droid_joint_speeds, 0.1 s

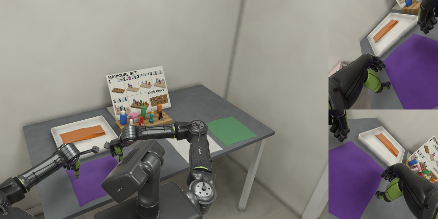R joints 102 37 -96 106 67 -73 68, 527 -102 87, -1 0 -100, 99 11 -1, 46, tips 15 16 125, 21 77 125, 4 77 125, -12 78 121, -27 80 109. L joints 95 37 -87 107 62 -78 66, 528 100 89, 1 0 -100, -99 11 -1, 46, tips 15 -16 124, 21 -77 125, 4 -77 125, -13 -78 122, -27 -80 110. Torso joints 275. Base. Camera -419 247 967, 72 -46 -51, -52 -85 5

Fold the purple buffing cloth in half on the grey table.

[-0.19, 0.04, -0.08, 0.00, -0.21, 0.14, 0.03, 0.52, 0.000, 0.000, 0.000, 0.000, 0.000, 0.000, 0.000, 0.000, 0.000, 0.000, 0.000, 0.000, 0.000, 0.000, 0.000, -0.13, -0.01, -0.09, -0.02, -0.15, -0.01, 0.08, 0.52, 0.000, 0.000, 0.000, 0.000, 0.000, 0.000, 0.000, 0.000, 0.000, 0.000, 0.000, 0.000, 0.000, 0.000, 0.000, 0.000, 0.000, 0.000, 0.00]
